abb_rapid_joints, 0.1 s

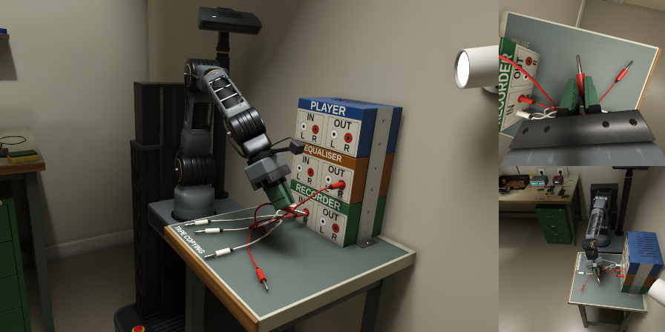R joints 10 5 107 28 41 -51, 541 -29 137, 53 22 -82, 40 -92 1, 12. Torso joints 370. Base. Camera 1089 -533 431, -77 57 -28, 58 81 6
MoveAbsJ [10.5,4.9,107.0,28.5,41.5,-51.1], vmax, fine, tool0;
g_MoveTo 12.2;
Set_torso [369.7];
Set_base [0.0,0.0,0.0];

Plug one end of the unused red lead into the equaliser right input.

MoveAbsJ [12.4,3.1,106.2,34.8,52.1,-69.1], vmax, fine, tool0;
g_MoveTo 0.0;
